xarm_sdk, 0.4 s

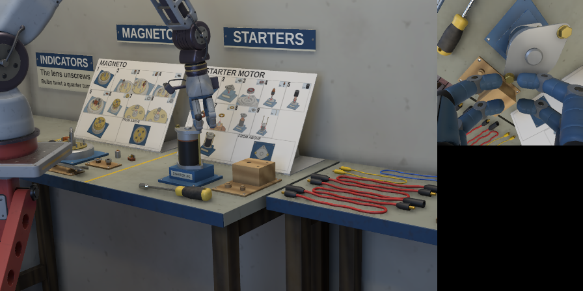R 615 -380 150, 3 -10 -99, 95 30 0, 16, tips 18 -16 130, 18 16 131, -18 16 130, -18 -15 130. Base. Camera -1269 -725 573, 96 16 -24, 15 -99 -4
arm.set_servo_cartesian([615.2, -380.2, 150.1, 180.0, 6.1, 107.3])
arm.set_gripper_position(111)
arm.move_thumb(18.4, -16.2, 130.5)
arm.move_index(18.4, 16.2, 130.6)
arm.move_middle(-18.4, 15.9, 130.2)
arm.move_ring(-18.4, -15.5, 130.2)
base.move(0.0, 0.0, 0.0)

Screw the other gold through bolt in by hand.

arm.set_servo_cartesian([626.4, -369.8, 149.8, 180.0, 6.0, 156.9])
arm.move_thumb(18.4, -16.6, 130.4)
arm.move_index(18.4, 17.1, 131.3)
arm.move_middle(-18.4, 16.1, 130.3)
arm.move_ring(-18.4, -15.4, 130.0)
base.move(-0.1, -0.1, 0.0)
